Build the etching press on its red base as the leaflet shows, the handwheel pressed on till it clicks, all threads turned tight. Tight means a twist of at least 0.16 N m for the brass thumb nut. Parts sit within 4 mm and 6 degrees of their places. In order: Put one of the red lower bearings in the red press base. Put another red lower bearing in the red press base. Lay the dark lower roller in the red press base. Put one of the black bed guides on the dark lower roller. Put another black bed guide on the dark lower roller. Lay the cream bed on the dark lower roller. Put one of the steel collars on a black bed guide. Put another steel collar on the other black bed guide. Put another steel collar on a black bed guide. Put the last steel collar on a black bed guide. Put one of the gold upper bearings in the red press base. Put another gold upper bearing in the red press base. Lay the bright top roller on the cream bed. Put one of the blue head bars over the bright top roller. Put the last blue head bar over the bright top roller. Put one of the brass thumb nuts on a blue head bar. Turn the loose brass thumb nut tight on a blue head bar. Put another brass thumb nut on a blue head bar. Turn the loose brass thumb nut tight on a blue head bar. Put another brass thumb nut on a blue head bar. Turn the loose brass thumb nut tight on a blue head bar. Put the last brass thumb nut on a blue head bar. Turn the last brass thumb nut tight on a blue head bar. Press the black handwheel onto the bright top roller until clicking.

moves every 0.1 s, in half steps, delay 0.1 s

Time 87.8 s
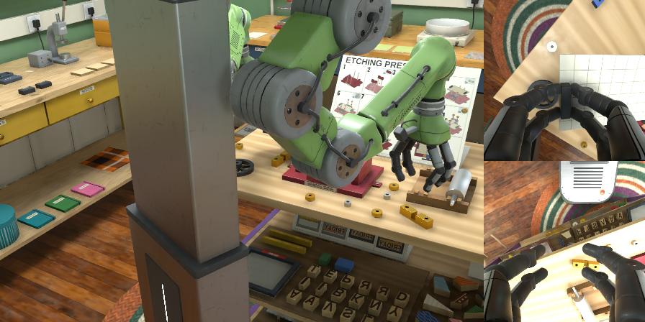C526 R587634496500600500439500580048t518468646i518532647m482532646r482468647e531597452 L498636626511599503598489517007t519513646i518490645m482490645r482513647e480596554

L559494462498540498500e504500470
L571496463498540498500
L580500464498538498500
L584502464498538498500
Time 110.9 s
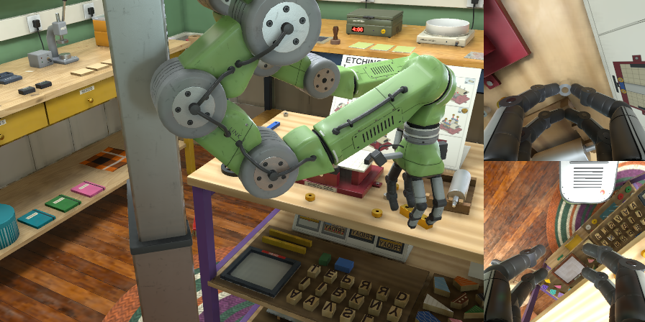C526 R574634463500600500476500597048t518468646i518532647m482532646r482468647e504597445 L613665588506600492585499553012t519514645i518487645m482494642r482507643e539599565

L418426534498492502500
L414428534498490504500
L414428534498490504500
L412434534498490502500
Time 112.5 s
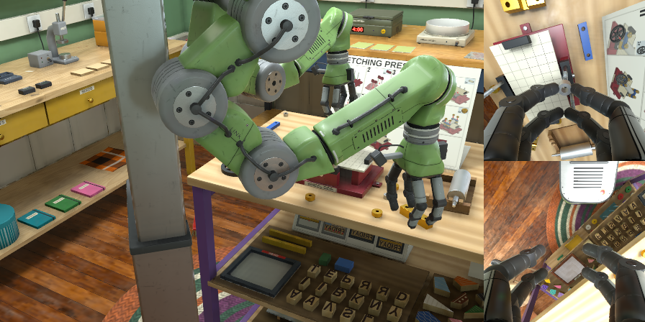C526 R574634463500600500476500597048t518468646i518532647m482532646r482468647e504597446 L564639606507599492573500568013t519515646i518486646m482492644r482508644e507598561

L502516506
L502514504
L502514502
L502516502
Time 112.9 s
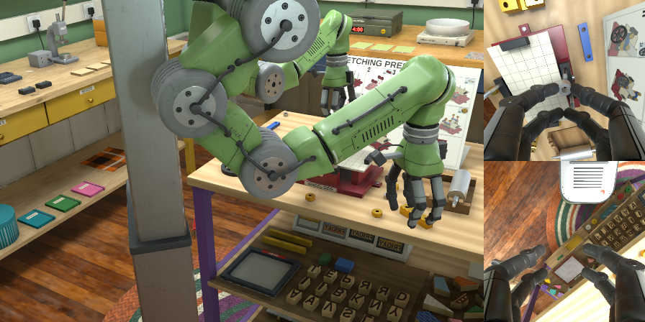C526 R574634463500600500476500597048t518468646i518532647m482532646r482468647e504597446 L564641606507599492573500568013t519514646i518486646m482492643r482507644e507599561

L502516504
L502516504
L502514502
L502514502
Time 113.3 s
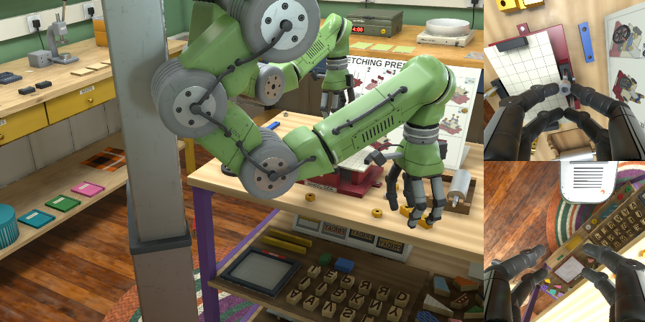C526 R574634463500600500476500597048t518468646i518532647m482532646r482468647e504597446 L564643606507599492573500568013t519514646i518486646m482492643r482507644e507600561

L502516502
L502516504
L502514504
L502516502
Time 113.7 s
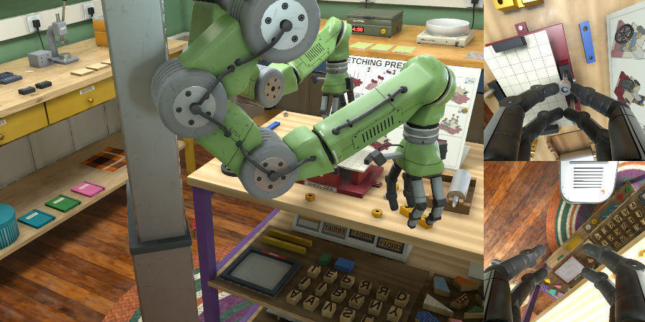C526 R574634463500600500476500597048t518468646i518532647m482532646r482468647e504597446 L564646606507599492573500568013t519514646i518486646m482492643r482507644e507602561

L502516502
L502516502
L502514504
L502514504
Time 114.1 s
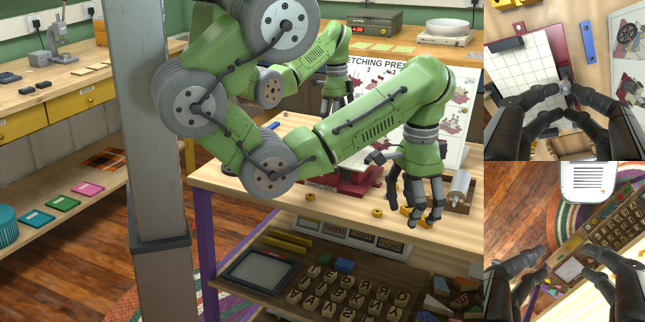C526 R574634463500600500476500597048t518468646i518532647m482532646r482468647e504597446 L564648606507599492573500568013t519514646i518486645m482492643r482507644e506603561

L502516502
L502516502
L502514504
L502516504t500494498i501509497m500502500r500498499
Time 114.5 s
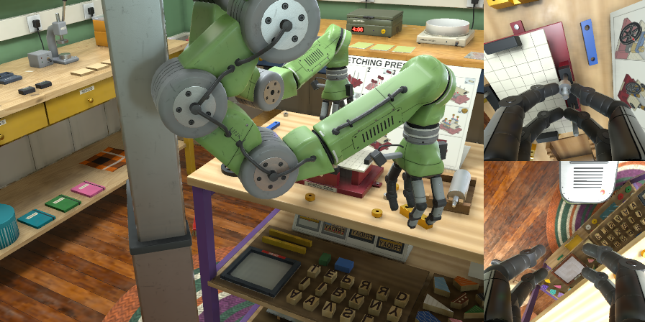C526 R574634463500600500476500597048t518468646i518532647m482532646r482468647e504597446 L564650606507599493573500568012t519514646i518486645m482492643r482507644e506604560

L502516502i501508498m500501500r500499500
L502514502i501508498
L502514502i501508497
L502516504
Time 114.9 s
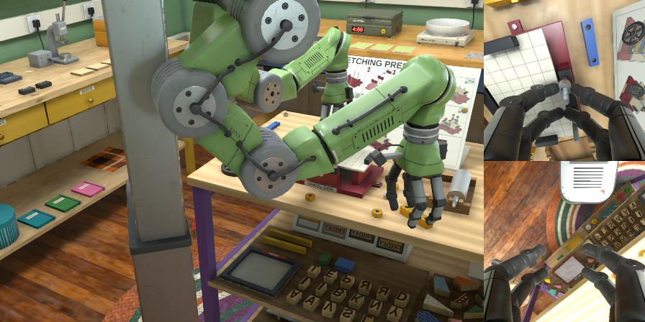C526 R574634463500600500476500597048t518468646i518532647m482532646r482468647e504597446 L564653606507599493573500568013t519514646i518486646m482493644r482507644e506605560

L502516504
L500514502
L500514502
L502516502
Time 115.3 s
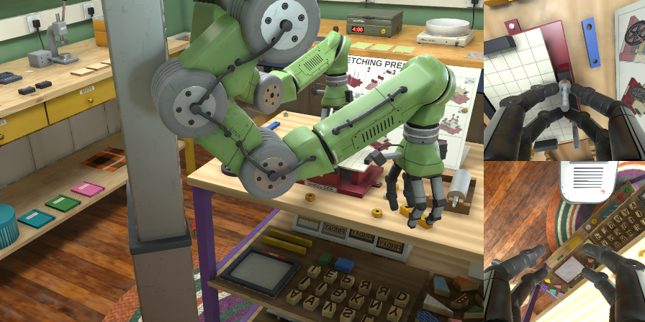C526 R574634463500600500476500597048t518468646i518532647m482532646r482468647e504597446 L564655606507599492573500568013t519514646i518486646m482493644r482507644e506605560

L502516502
L502516504
L502516504
L502514502
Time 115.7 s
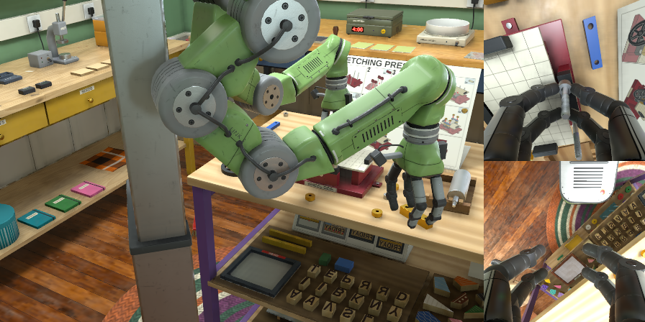C526 R574634463500600500476500597048t518468646i518532647m482532646r482468647e504597446 L564657606507599492573500568012t519514646i518486646m482493644r482507644e506606560

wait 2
Lt500496499i501506498
Lt500498500i500502500r500499500
Lt500501500i500499500m500499500r500501500
L502504504i500499500m500498500r500502500
Lt500502499i500498499m500497500r500503500
Lt500502500i500497500m500497500r500503500
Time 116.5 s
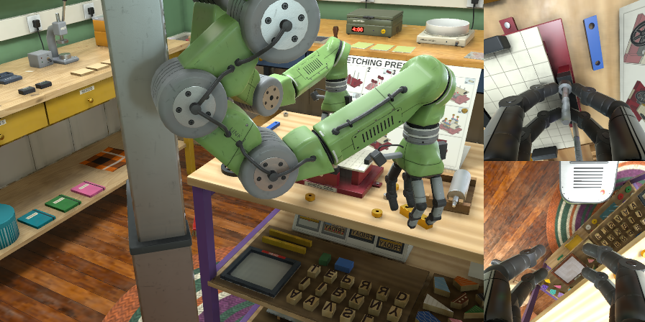C526 R574634463500600500476500597048t518468646i518532647m482532646r482468647e504597446 L564658606507599493573500568015t519516647i518485646m482492644r482508644e506607560

Lt500506500i500494500m500492501r500508501
Li500494501m500490502r500511502
Lt500504500m500490502r500510502
Lt500501500
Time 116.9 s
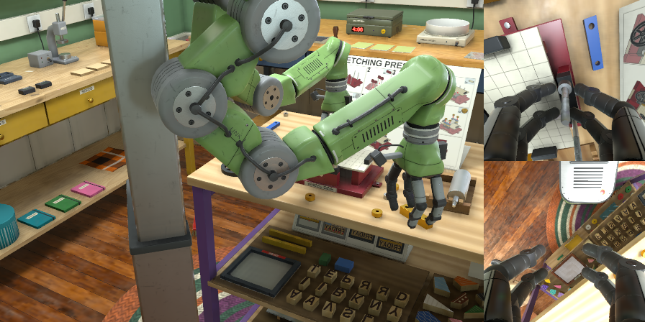C526 R574634463500600500476500597048t518468646i518532647m482532646r482468647e504597446 L564658606507599493573500568024t519520647i518481646m482486644r482513645e506607560

L502502502t500506500i500494500m500491501r500509501
L502496502t500508500i500492500m500491501r500509500
L502476502r500508500
L502456502m500496500
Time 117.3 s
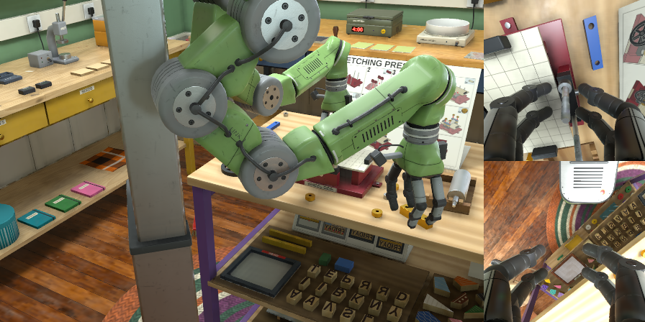C526 R574634463500600500476500597048t518468646i518532647m482532646r482468647e504597446 L564658606507599493573500568037t519527647i518474646m482474646r482526647e506606560

L510436497
L523422488
L544418471
L563422455
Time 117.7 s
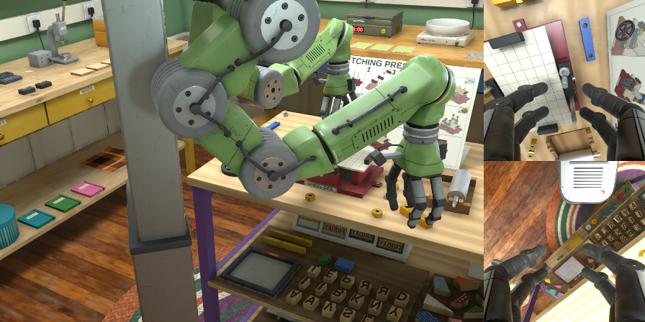C526 R574634463500600500476500597048t518468646i518532647m482532646r482468647e504597446 L565646605507599493573499568044t519530647i518470646m482471646r482530646e507601561

L574428446
L578434440498504500500
L571462427498514500500
L562496413500524500500
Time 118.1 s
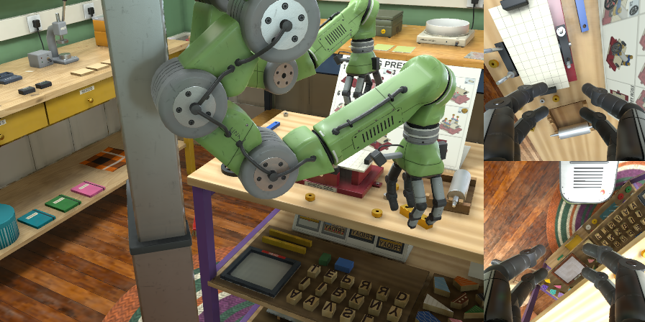C526 R574634463500600500476500597048t518468646i518532647m482532646r482468647e504597446 L580627593507600493574500568044t519530647i518470646m482470646r482530646e516592561

L542540413500534500500
L522574418498540500500
L507596425498542500500
L501602430498544498500
